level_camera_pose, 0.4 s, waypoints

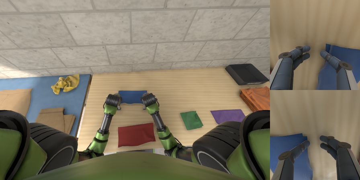R 88 747 305, 0 100 -7, -1 -7 -100, 27, tips 0 -23 146, 12 21 147, -12 21 147. L -140 747 301, 0 100 -6, -5 6 100, 26, tips 0 23 145, 12 -21 146, -12 -21 146. Base. Head 0 58. Camera 771, 0 85 53, 100 0 0
R522687326500600493499493400027t500500500i500500500m500500500 L465687325500600494495506600026t500500500i500500500m500500500 B500500500 E500500

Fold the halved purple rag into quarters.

R522679323501600494499494400027 L465679322500600494495506600026
